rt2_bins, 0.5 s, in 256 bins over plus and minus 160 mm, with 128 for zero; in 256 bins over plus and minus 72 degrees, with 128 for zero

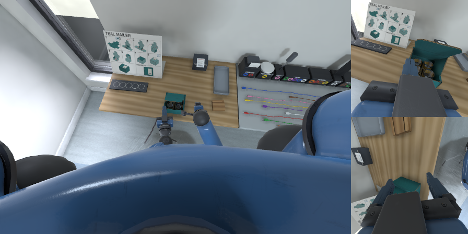R 411 -189 908, 54 -15 -83, -84 2 -55, 89. L 445 18 926, 99 -5 -16, -5 -100 -2, 0. Base. Camera 85 -6 1667, 37 -5 -93, -12 -99 0

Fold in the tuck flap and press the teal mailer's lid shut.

0 185 127 146 176 150 109 14 110 112 172 133 174 134 241 128 128 128
